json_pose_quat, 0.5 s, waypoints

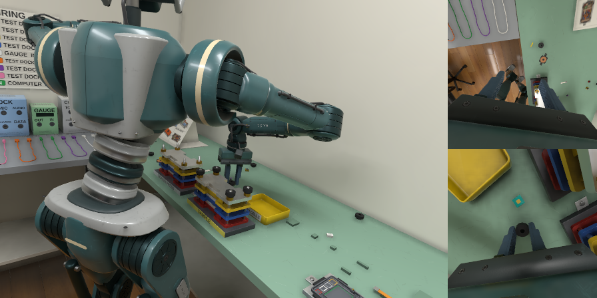R 376 -162 862, 1 1 -100, -63 78 0, 27. L 400 308 1128, 1 1 -100, 64 -77 0, 72. Base. Camera -527 -470 1269, 89 35 -29, 39 -91 11
{"right": {"position": [0.376, -0.162, 0.862], "rotation": [0.004, -0.335, 0.942, 0.004], "gripper": 0.027}, "left": {"position": [0.400, 0.308, 1.128], "rotation": [0.001, -0.941, -0.338, -0.005], "gripper": 0.072}, "base": [0.000, 0.000, 0.000]}

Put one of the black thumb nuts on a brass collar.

{"right": {"position": [0.372, -0.103, 0.952], "rotation": [0.001, -0.372, 0.928, 0.002], "gripper": 0.000}}
